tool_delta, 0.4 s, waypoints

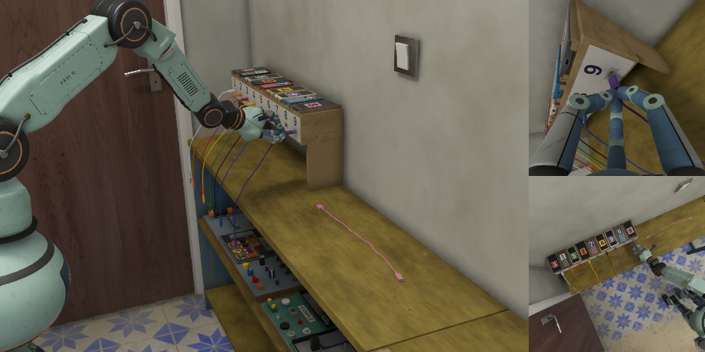R 17 520 1619, 72 45 52, -40 89 -21, 0, tips 0 -7 146, 9 3 147, -6 2 148. Base. Camera 1460, -2 37 93, 100 5 0

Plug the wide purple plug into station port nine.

R502497507500500500500t500504498i490497495m510495494
